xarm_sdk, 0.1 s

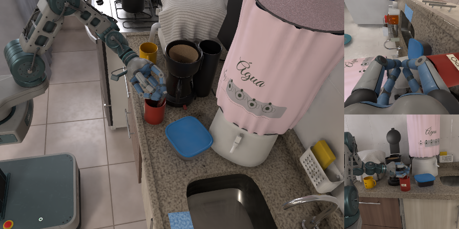R 654 -112 1056, 46 -86 -23, 56 48 -68, 12, tips 0 -14 155, 13 0 156, 0 17 157, -16 0 157. Camera 476 -796 1803, 21 60 -77, 97 -21 10
arm.set_servo_cartesian([654.0, -111.6, 1056.4, -109.0, 44.4, -165.1])
arm.set_gripper_position(62)
arm.move_thumb(0.0, -13.8, 155.5)
arm.move_index(13.2, 0.0, 155.5)
arm.move_middle(0.0, 16.9, 157.4)
arm.move_ring(-16.3, 0.0, 157.2)

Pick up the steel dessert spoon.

arm.set_servo_cartesian([654.7, -115.2, 1050.1, -117.2, 43.3, -170.9])
arm.set_gripper_position(0)
arm.move_thumb(0.0, 11.3, 138.5)
arm.move_index(-22.1, 0.0, 127.3)
arm.move_middle(0.0, -22.4, 126.6)
arm.move_ring(22.5, 0.0, 125.9)
